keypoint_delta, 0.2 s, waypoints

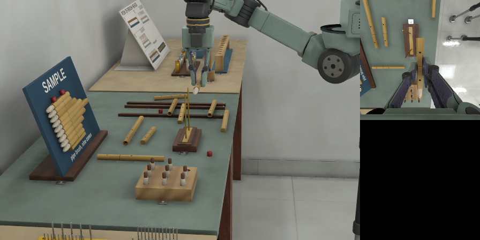R 43 429 1636, 0 100 -1, 99 0 -14, 15. Base. Camera 1460, -1 32 95, 100 2 0

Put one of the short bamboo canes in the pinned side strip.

R501506499514500498484500502 B500500500
